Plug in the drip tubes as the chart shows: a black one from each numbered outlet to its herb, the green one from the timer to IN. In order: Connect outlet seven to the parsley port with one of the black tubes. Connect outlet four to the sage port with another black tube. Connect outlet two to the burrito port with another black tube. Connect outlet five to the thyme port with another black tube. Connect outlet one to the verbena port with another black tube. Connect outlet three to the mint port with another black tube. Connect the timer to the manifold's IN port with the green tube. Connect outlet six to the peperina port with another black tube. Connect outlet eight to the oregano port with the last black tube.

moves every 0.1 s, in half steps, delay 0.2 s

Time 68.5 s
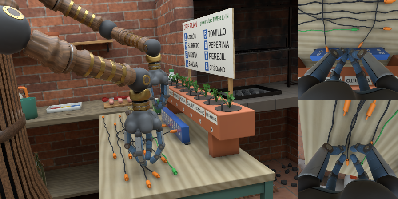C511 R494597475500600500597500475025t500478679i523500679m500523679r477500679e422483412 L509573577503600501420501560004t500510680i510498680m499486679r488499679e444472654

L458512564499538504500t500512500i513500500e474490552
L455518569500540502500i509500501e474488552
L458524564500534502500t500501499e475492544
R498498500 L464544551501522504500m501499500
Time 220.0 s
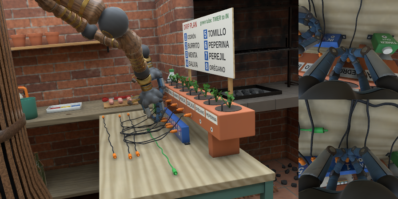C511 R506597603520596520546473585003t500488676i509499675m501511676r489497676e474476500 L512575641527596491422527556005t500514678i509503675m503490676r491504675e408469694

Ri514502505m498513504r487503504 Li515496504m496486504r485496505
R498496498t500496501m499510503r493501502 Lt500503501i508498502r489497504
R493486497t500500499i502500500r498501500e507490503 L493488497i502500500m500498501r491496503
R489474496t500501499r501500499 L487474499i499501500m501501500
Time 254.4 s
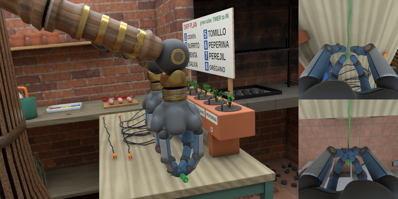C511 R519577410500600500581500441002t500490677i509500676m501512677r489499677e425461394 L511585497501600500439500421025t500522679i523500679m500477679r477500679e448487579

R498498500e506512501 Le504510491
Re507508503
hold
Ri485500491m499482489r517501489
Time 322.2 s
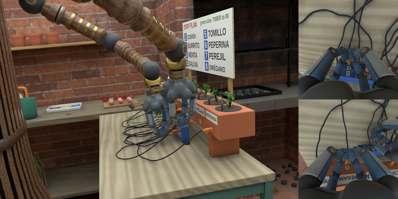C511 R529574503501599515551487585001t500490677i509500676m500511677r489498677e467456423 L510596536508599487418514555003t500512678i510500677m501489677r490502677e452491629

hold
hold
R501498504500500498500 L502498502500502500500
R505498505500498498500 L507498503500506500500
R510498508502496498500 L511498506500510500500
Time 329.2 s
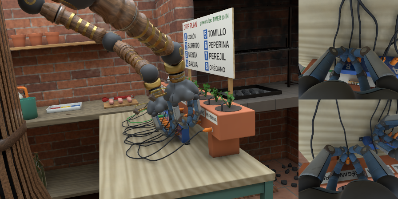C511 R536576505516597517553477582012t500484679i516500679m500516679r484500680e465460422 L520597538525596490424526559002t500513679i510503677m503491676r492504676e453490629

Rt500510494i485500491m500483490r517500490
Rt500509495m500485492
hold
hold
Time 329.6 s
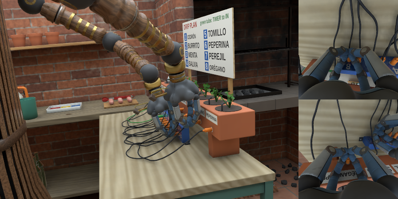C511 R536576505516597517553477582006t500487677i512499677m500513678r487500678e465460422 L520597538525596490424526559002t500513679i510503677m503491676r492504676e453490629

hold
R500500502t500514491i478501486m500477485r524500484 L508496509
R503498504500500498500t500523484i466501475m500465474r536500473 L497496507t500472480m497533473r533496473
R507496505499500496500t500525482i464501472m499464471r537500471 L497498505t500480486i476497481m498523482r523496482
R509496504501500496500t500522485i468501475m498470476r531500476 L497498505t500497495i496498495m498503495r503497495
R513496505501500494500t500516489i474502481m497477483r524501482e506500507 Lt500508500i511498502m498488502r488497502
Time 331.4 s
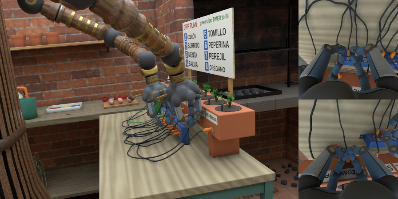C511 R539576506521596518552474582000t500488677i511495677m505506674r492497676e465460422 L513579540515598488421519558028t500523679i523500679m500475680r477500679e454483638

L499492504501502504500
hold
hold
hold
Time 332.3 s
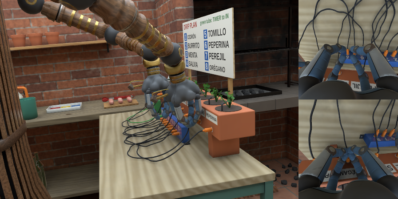C511 R539576506521596518552474581000t500488677i511496677m504506674r492498676e465460422 L511575542509599488420514559031t500526679i525500679m500475678r474500679e455481640

Rt500495500i504504499m496509501r493502500 L456476552502500502500t500517500i519500500m500481500r481500500
R499494504t500489502i511504502m496516504r486502503 L452476555505498503500t500517500i519500500m500481500r481500500
Rt500488503i513505503m495517505r485502504 L453478557t500517500i519500500m500481500r481500500
Rt500491503i509502503m496515505r487503504 L453478557503500504500t500517500i518500500m500481500r482500500
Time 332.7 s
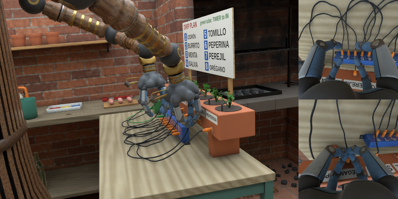C511 R538576506522596518552473581005t500485677i513497676m504510674r488497676e464460421 L504572552508599489420513558074t500548679i547500679m500454678r453500679e451480652

R496492501t500498501i503500501m499504502r491503502 L453478557505500505500t500518500i518500500m500482500r482500500e482486549
R492482500t500501500m501499500r497502501 L453478557t500513500i514500500m500486500r486500500e481482547
R483472495500500502500t500502499m501497499r502500499 L453478557503498504500e477484548
R467462491499500506500r504499499 L453476557503498504500
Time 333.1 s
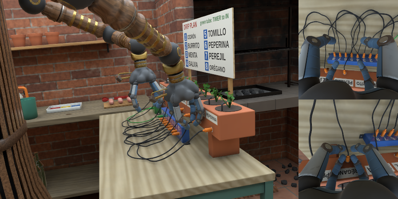C511 R538575506522596518552473581030t500475680i523500679m499525680r473501680e464459420 L494567564507599492419510558119t500570679i569500679m500431679r431500679e445477665

R447462482497500513500 L453476557505500505500t500501500
R429470474496498521500e492466481 L453478557505500505500
R418474478495500524500t500494500i506500500m500506500r495500500e495464485 L455478557
R411472496492500520500t500488500i511500500m500511500r489500500e501470494 L455478557503498504500
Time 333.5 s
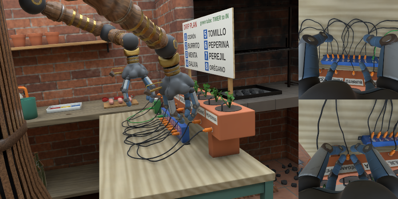C511 R529567502516597517553477582026t500477679i523500679m500523679r477500679e461452414 L484562576505600494418507557129t500574679i574500679m500426678r426500679e438474676

R406470518491500514500t500484500i516500500m500516500r484500500e506474501 L453478559505498505500
R405468534489500508500t500483500i518500500m500518500r482500500e512478508 L453478559
R405468543491500504500t500483500i519500500m500519500r481500500e515484513 L455478557503500504500
R403466545491500504500t500483500i519500500m500519500r481500500e520484518 L455478557505498503500
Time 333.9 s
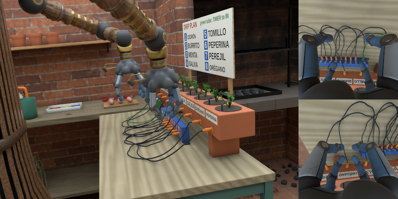C511 R510561502504599512556488582052t500463679i535500679m500535679r465500679e460446413 L474557589503600496418505557129t500574679i574500679m500426678r426500679e430470688

R403466543491500504500t500483500i519500500m500519500r481500500e526486527 L454480555505498503500
R403468543491498504500t500483500i519500500m500518500r482500500e529490531 L456478554503500504500
R416472538491498504500t500483500i519500500m500518500r482500500e529494531 L462482545503500504500
R435478530493500504500t500487500i514500500m500514500r486500500e527496529 L474488532
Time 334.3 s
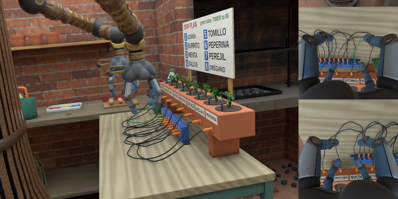C511 R489554511502600505556495583097t500441679i558500679m500558679r442500679e464442416 L464553601502600499417502556129t500574679i574500679m500426678r426500679e420465698

R459486517e517498521 L485494517
R483494506498500502500e508500511 L493496506
R496498501e503504504
L498500498500500502500
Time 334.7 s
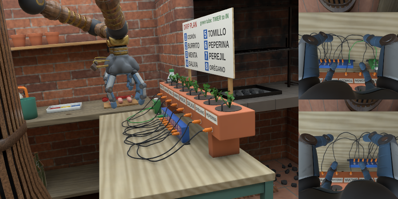C511 R477550517501600500556499583128t500426679i574500679m500574679r426500679e468441420 L459550607501600499417501556129t500574679i574500679m500426678r426500679e416463701

hold
hold
hold
hold
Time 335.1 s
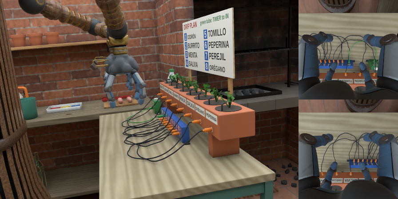C511 R477550517500600500556500583129t500426679i574500679m500574679r426500679e468442420 L459550607500600500417500556129t500574679i574500679m500426678r426500679e416463701

L498498498
L497498496
hold
hold
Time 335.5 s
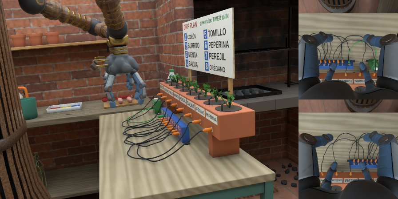C511 R477550517500600500556500583129t500426679i574500679m500574679r426500679e468442420 L459550607500600500417500556129t500574679i574500679m500426678r426500679e416463701

hold
hold
hold
hold
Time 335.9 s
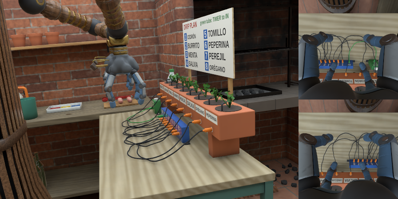C511 R477550517500600500556500583129t500426679i574500679m500574679r426500679e468442420 L459550607500600500417500556129t500574679i574500679m500426678r426500679e417463701

hold
hold
hold
hold
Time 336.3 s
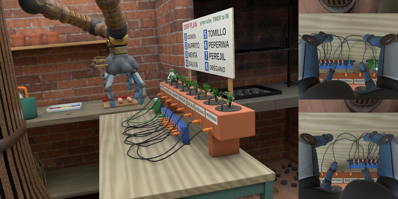C511 R477550517500600500556500583129t500426679i574500679m500574679r426500679e468442420 L459550607500600500417500556129t500574679i574500679m500426678r426500679e417463701

done
